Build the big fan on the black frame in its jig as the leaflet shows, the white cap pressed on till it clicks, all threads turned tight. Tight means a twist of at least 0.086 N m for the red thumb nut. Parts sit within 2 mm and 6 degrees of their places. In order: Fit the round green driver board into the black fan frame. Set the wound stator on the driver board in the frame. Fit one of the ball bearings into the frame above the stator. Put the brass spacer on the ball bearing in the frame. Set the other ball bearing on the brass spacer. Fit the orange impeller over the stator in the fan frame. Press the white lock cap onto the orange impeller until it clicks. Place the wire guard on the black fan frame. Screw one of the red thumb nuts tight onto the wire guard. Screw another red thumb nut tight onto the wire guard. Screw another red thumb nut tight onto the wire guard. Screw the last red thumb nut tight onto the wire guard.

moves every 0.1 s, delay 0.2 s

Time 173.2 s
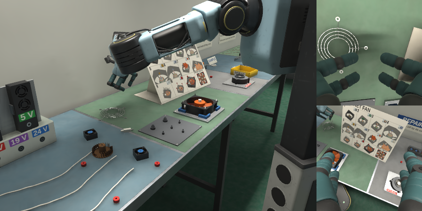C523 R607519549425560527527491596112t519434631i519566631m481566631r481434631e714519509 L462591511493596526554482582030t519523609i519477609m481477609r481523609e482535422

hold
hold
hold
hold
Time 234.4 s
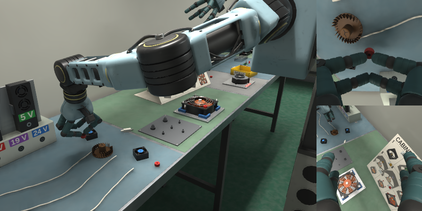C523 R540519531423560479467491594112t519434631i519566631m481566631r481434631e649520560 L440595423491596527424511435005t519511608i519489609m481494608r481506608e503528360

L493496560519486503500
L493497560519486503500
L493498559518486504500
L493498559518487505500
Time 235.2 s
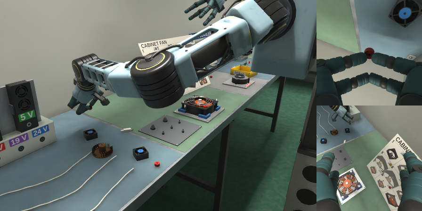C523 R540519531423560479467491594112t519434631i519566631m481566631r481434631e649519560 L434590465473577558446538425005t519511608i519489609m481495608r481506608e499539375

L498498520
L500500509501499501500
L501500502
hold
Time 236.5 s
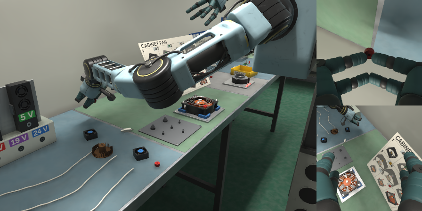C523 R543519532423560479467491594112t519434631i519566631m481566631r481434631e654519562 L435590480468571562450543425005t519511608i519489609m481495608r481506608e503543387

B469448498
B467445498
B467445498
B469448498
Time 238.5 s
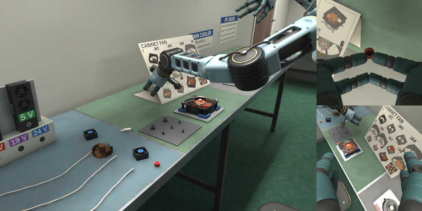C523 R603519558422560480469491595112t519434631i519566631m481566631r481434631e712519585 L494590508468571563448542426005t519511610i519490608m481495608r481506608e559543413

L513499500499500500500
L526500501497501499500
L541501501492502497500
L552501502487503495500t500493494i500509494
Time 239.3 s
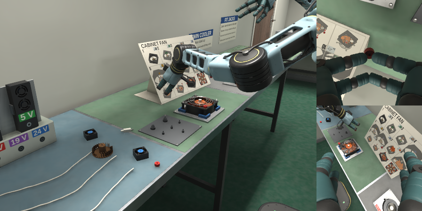C523 R603519558422560480469491595112t519434631i519566631m481566631r481434631e712519585 L511590508473580553448534422005t519511609i519489608m481495608r481506608e559543410

L567502504477505493500
L566503504477505494500
L564506503479505494500
L560510503481504495500
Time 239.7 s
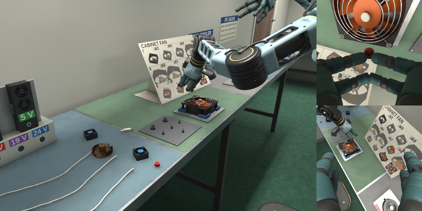C523 R603519558422560480469491595112t519434631i519566631m481566631r481434631e712519585 L534591509481593532446517418005t519510608i519489609m481495608r481506608e558544416

L548515502486503497500t500495497i500510492
L534518501
L519514500
L508507499499500499500
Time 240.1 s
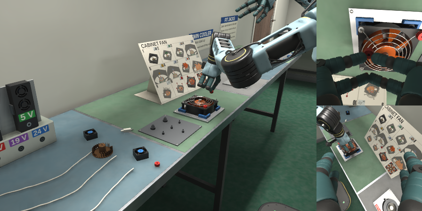C523 R603519558422560480469491595112t519434631i519566631m481566631r481434631e712519585 L555595510487599511442501418005t519510608i519489609m481495608r481506608e559547427

hold
hold
hold
hold
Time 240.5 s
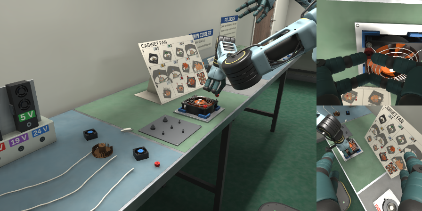C523 R603519558422560480469491595112t519434631i519566631m481566631r481434631e712519585 L559598510488599508442499419005t519510608i519489609m481495608r481506608e560549429

hold
hold
L500500498
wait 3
L500499498500496500500i500511491
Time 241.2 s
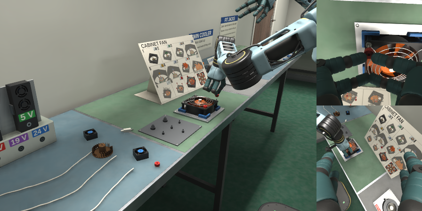C523 R603519558422560480469491595112t519434631i519566631m481566631r481434631e712519585 L559599510488599508442500419005t519510609i519489609m481495608r481506608e560549429

L500500498500492499500
L500504498
L500508498
L501510499
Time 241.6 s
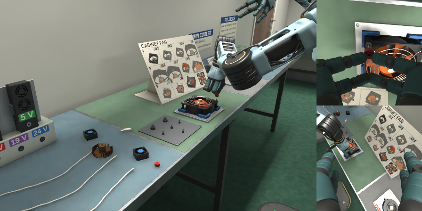C523 R603519558422560480469491595112t519434631i519566631m481566631r481434631e712519585 L559599510489599507447500415005t519510609i519489609m481495608r481506608e560549429

L501509499500504500500
L504506502501524500500e496494498
L506503504501548500500
L509501505501565500500
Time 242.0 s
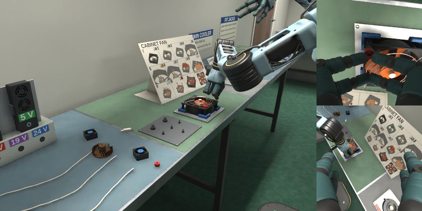C523 R603519558422560480469491595112t519434631i519566631m481566631r481434631e712519585 L559602510489599507445500416005t519511609i519489609m481495608r481506608e561550429

L511500504500572500500
L512500502500574501500
L512500500500575500500
L512500497501575500500
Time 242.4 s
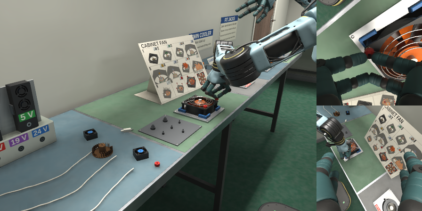C523 R603519558422560480469491595112t519434631i519566631m481566631r481434631e712519585 L562602512497599513403500476005t519511609i519489609m481495608r481506608e559546428

L511500494501575500500
L509500492501574500500
L508500490500574500500
L505500489500574500500
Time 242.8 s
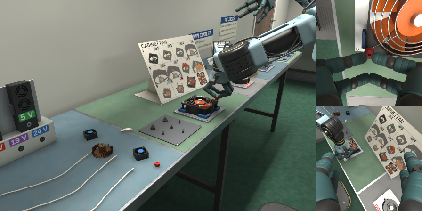C523 R603519558422560480469491595112t519434631i519566631m481566631r481434631e712519585 L567602511508599511421500561005t519511609i519489609m481495608r481506608e557542429

L503500488500575500500
L501500487500575500500
L499500487500575500500
L496500488500574500500
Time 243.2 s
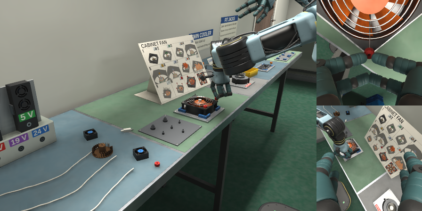C523 R603519558422560480469491595112t519434631i519566631m481566631r481434631e712519585 L569602507514599501498500600005t519511609i519489609m481495608r481506608e555539431

L494500489500574500500
L492500491500574500500
L491500493500575500500
L490500496500575500500
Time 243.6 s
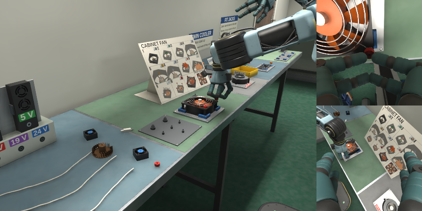C523 R603519558422560480469491595112t519434631i519566631m481566631r481434631e712519585 L567602503509599490576499565005t519511609i519489609m481495608r481506608e554536433

L489500498500575500500
L489500501500574501500
L490500503500574501500
L491500505500574501500
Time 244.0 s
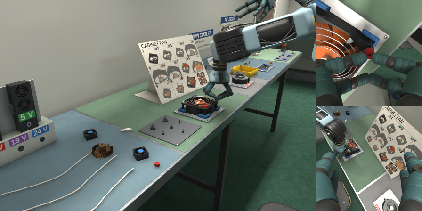C523 R603519558422560480469491595112t519434631i519566631m481566631r481434631e712519585 L563602502498599487598499481005t519511609i519489609m481495608r481506608e553532435

L492500507499570500500
L495500505499550500500
hold
L500500499500509500500
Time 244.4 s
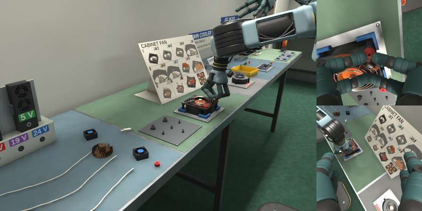C523 R603519558422560480469491595112t519434631i519566631m481566631r481434631e712519585 L559602504489599493550500413005t519511609i519489609m481495608r481506608e552528435

hold
L500500498
hold
Lt500496497i500508494m500506496r500494496
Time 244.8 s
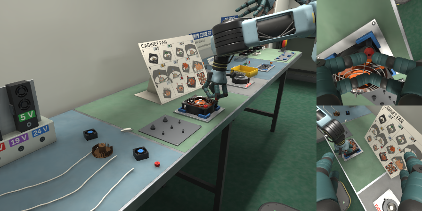C523 R603519558422560480469491595112t519434631i519566631m481566631r481434631e712519585 L559602505488599495537499407005t519511609i519489609m481495608r481506608e551527435

L501500498501499501500t500499499i500503498m500502499r500498499
L501500498501498501500t500501500i500499500m500499500r500501500
Lt500503500i500496500m500497500r500503500
L501500497500494500500t500505500i500495500m500495499r500505499
L503500495500474500500t500503500
L505500493500451500500i500499500m500495500r500505500
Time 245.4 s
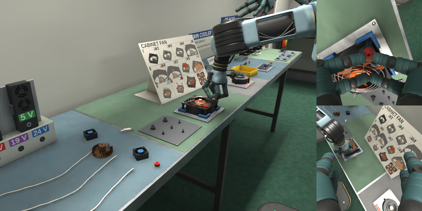C523 R603519558422560480469491595112t519434631i519566631m481566631r481434631e712519585 L559603505487599495538500407007t519512609i519488608m481493608r481507608e551527435

L508500493500435500500m500496501r500504501
L510500493500428500500m500496501r500504501
L511499495500427500500
L512499497500427500500
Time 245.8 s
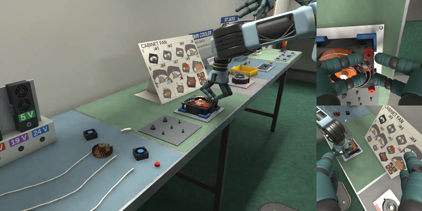C523 R603519558422560480469491595112t519434631i519566631m481566631r481434631e712519585 L561603503492599489582500443013t519515609i519485609m481487608r481513608e552529435

L512500500500427500500m500499501
L511500502500426500500
L510500505500426500500
L509500506500427499500
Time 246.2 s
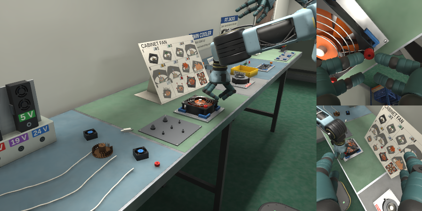C523 R603519558422560480469491595112t519434631i519566631m481566631r481434631e712519585 L565603502504599487596500527013t519515609i519485609m481485609r481515608e553533435

L507499508500427499500e502507494
L505499509500427500500
L502499510500426500500
L500500510500426500500
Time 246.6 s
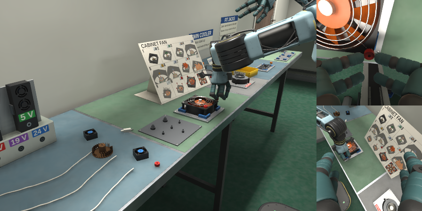C523 R603519558422560480469491595112t519434631i519566631m481566631r481434631e712519585 L568603505513599495540500592013t519515609i519485609m481485609r481515609e554537433

L497500510500426500500
L495500509500427500500
L493500507500427500500
L492499506501427500500
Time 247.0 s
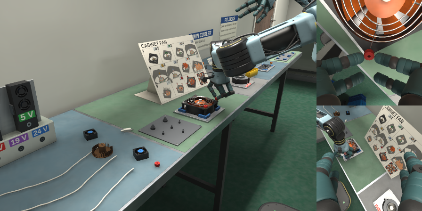C523 R603519558422560480469491595112t519434631i519566631m481566631r481434631e712520585 L568603509513599505465500593013t519515609i519485609m481485609r481515609e555540430

L490500503500426500500
L489500501500426500500
L489499499500426500500
L490499497501427500500
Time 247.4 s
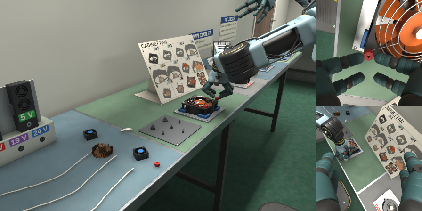C523 R603519558422560480469491595112t519434631i519566631m481566631r481434631e712520585 L565603511505599513405500532013t519515609i519485609m481485609r481515609e557543428

L491500494500427500500
L492500493500431500500
L495500494500451500500
L498500496500474501500
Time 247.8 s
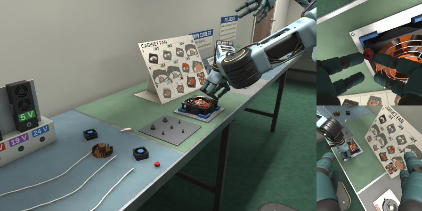C523 R603519558422560480469491595112t519434631i519566631m481566631r481434631e712520585 L560603511492599511421500439013t519515609i519485609m481485609r481515609e559547428

hold
hold
hold
L500499498500500500500t500495501i500505501m500505500r500496501
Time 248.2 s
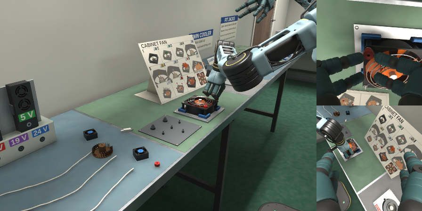C523 R603519558422560480469491595112t519434631i519566631m481566631r481434631e712520585 L559603510488599508445500416013t519515609i519485609m481485609r481515609e561550429

L500499498500499500500
L500499499500498500500t500495500i500505500m500505500r500495500
L500500499t500500499i500499500m500505500r500495500
L500501499500498500500m500505500r500495500
L500501499500502500500m500505500r500495500
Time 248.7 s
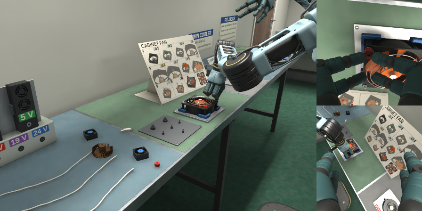C523 R603519558422560480469491595112t519434631i519566631m481566631r481434631e712520585 L559602509488599507446500416006t519511610i519488610m481489609r481511609e561550429

L503500502500523500500t500499500i500501499m500501499r500500499
L506500504500547500500t500497499i500505497m500503497r500497497
L509500505501565500500
L510500505501572500500i500505498
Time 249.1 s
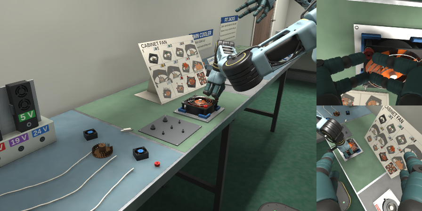C523 R603519558422560480469491595112t519434631i519566631m481566631r481434631e712520585 L559603510489599508441500419007t519511609i519487609m481493610r481507609e561549429

L511500502501574500500t500497498m500503498r500497498
L512500500500574500500t500496498i500506497r500496498
L511500497500574500500t500496497i500507496m500504497r500496497
L511500495500574500500
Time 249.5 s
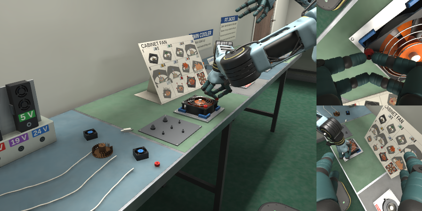C523 R603519558422560480469491595112t519434631i519566631m481566631r481434631e712520585 L563603512498599514401500487006t519510609i519489609m481494608r481507608e558545428

L509500493501574500500t500495497i500508495m500506496r500495496
L508500491501574500500
L506500489500574500500t500494496i500509494m500506495r500494495
L504500488500574500500
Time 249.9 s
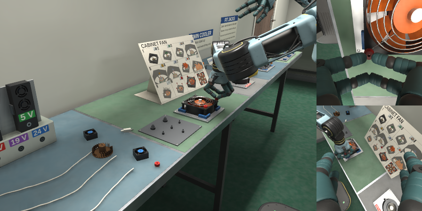C523 R603519558422560480469491595112t519434631i519566631m481566631r481434631e712520585 L567603511510599510427500569006t519510609i519489609m481494608r481506607e556542429

L501500488500574500500
L499500488500574500500
L496500488500574500500
L494500489500574500500
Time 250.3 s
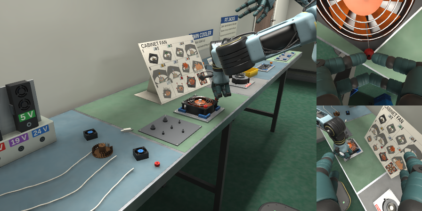C523 R603519558422560480469491595112t519434631i519566631m481566631r481434631e712520585 L568603507514599499507500600006t519510609i519489609m481495607r481506607e555539431

L492500491500573500500
L491500493500573500500
L490500495500574500500
L489500497500574500500
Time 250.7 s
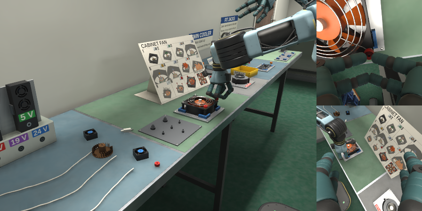C523 R603519558422560480469491595112t519434631i519566631m481566631r481434631e712520585 L566603503508599489582500557006t519510609i519489609m481495607r481506607e554535434

L489500500500574500500
L490500502499574500500
L491500505500574500500
L492500507500574500500
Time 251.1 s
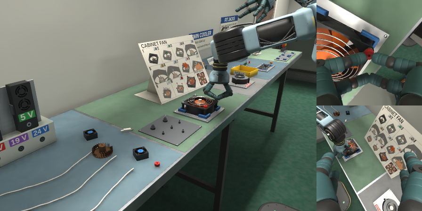C523 R603519558422560480469491595112t519434631i519566631m481566631r481434631e712520585 L562603502496599487596500473006t519510609i519489609m481495607r481506607e553531435

L494500508500574500500
L496500509500570501500
L498500506500549501500
hold
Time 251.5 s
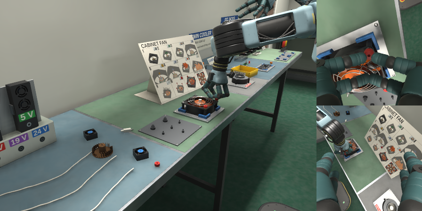C523 R603519558422560480469491595112t519434631i519566631m481566631r481434631e712520585 L559603505488599495540500408006t519510609i519489609m481495607r481506607e552528435

L500500500500508500500
Lm500505496r500495496
Lt500495497i500508495m500504497r500496497
Lt500497498i500505497m500502498r500498498
